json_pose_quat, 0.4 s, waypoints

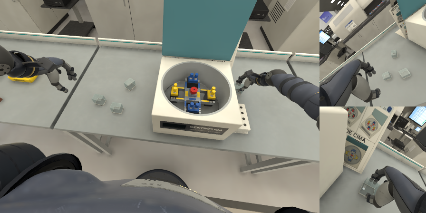R 722 -335 47, -1 17 -99, 100 2 -1, 35, tips 15 22 124, 23 72 125, 6 72 125, -10 41 62, -21 39 56. L 380 420 279, 0 0 -100, -99 -15 0, 44, tips 15 -17 124, 24 -76 126, 7 -76 125, -10 -40 66, -21 -39 59. Base. Camera 117 14 665, 51 11 -85, 21 -98 0
{"right": {"position": [0.722, -0.335, 0.047], "rotation": [0.063, -0.697, -0.712, -0.058], "gripper": 0.035, "thumb": [0.015, 0.022, 0.124], "index": [0.023, 0.072, 0.125], "middle": [0.006, 0.072, 0.125], "ring": [-0.010, 0.041, 0.062], "little": [-0.021, 0.039, 0.056]}, "left": {"position": [0.380, 0.420, 0.279], "rotation": [0.003, -0.758, 0.652, 0.000], "gripper": 0.044, "thumb": [0.015, -0.017, 0.124], "index": [0.024, -0.076, 0.126], "middle": [0.007, -0.076, 0.125], "ring": [-0.010, -0.040, 0.066], "little": [-0.021, -0.039, 0.059]}, "base": [0.000, 0.000, 0.000]}

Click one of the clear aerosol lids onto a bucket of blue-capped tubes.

{"right": {"position": [0.722, -0.335, 0.071], "gripper": 0.020, "thumb": [0.016, 0.042, 0.119], "index": [0.022, 0.061, 0.123], "middle": [0.006, 0.061, 0.122], "ring": [-0.010, 0.041, 0.058], "little": [-0.021, 0.040, 0.053]}, "left": {"gripper": 0.043, "middle": [0.007, -0.075, 0.125]}}
